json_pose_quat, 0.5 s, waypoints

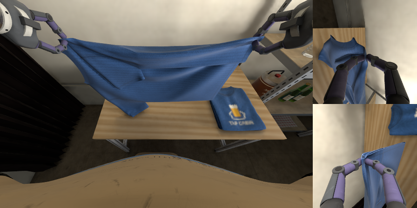R 444 -326 471, 76 0 -65, -65 0 -76, 1, tips 0 -11 144, 0 6 143. L 445 304 471, 76 0 -65, 65 0 76, 0, tips 0 11 144, 0 -6 144. Base. Head 0 57. Camera 86 0 645, 54 0 -84, 0 -100 0
{"right": {"position": [0.444, -0.326, 0.471], "rotation": [0.296, -0.642, 0.643, -0.296], "gripper": 0.001, "thumb": [0.000, -0.011, 0.144], "index": [0.000, 0.006, 0.143]}, "left": {"position": [0.445, 0.304, 0.471], "rotation": [0.297, 0.643, 0.641, 0.296], "gripper": 0.000, "thumb": [0.000, 0.011, 0.144], "index": [0.000, -0.006, 0.144]}, "base": [0.000, 0.000, 0.000], "head": [0.000, 1.000]}

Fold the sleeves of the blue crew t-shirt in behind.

{"right": {"position": [0.474, -0.326, 0.443], "rotation": [0.293, -0.642, 0.644, -0.294], "gripper": 0.000, "thumb": [0.000, 0.010, 0.133], "index": [0.000, -0.021, 0.126]}, "left": {"position": [0.474, 0.304, 0.444], "rotation": [0.294, 0.644, 0.642, 0.294], "thumb": [0.000, -0.010, 0.133], "index": [0.000, 0.022, 0.126]}}
